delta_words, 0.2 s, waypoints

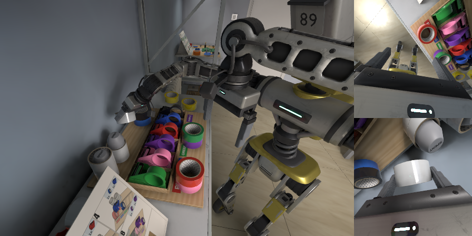R -225 414 578, -65 76 8, -44 -29 -85, 85. L 118 261 315, 0 100 0, -50 0 87, 110. Base. Camera 605, 0 59 80, 100 -1 0

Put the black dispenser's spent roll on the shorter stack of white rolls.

R left 12 down 2 near 27 tipaway 7 ccw 5 tipleft 4 close 15 L down 1 B500500500
